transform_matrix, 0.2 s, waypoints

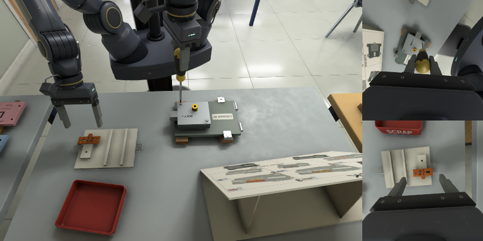R 449 -323 82, 40 -10 -91, -26 -97 0, 88. L 448 -11 238, 0 -3 -100, -99 -13 1, 33. Base. Camera 870 -126 582, -56 15 -82, 28 96 -2
right matrix: 0.881 -0.257 0.397 0.449 -0.236 -0.966 -0.104 -0.323 0.410 -0.002 -0.912 0.082; gripper: 0.088
left matrix: 0.132 -0.991 -0.002 0.448 -0.991 -0.132 -0.030 -0.011 0.029 0.006 -1.000 0.238; gripper: 0.033
base: 0.000 0.000 0.000

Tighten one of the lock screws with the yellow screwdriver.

right matrix: 0.880 -0.261 0.397 0.449 -0.239 -0.965 -0.104 -0.323 0.410 -0.003 -0.912 0.082
left matrix: 0.330 -0.944 0.008 0.447 -0.944 -0.330 -0.027 -0.011 0.028 0.001 -1.000 0.232; gripper: 0.024
